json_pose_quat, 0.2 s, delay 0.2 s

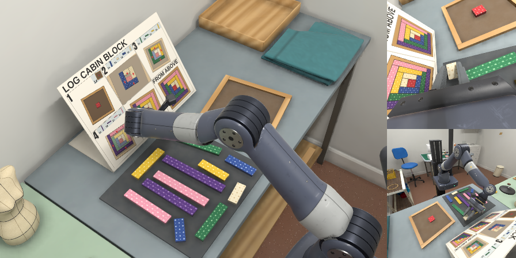R 665 -73 55, 11 -71 -69, -99 -14 -2, 26. Base. Camera 9 586 1083, 43 -49 -75, -76 -64 -2
{"arm": {"position": [0.665, -0.073, 0.055], "rotation": [0.251, 0.691, -0.607, 0.301], "gripper": 0.026}, "base": [0.000, 0.000, 0.000]}

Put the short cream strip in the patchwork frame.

{"arm": {"position": [0.634, -0.166, 0.064], "rotation": [0.252, 0.708, -0.585, 0.306], "gripper": 0.000}, "base": [0.000, 0.000, -0.001]}
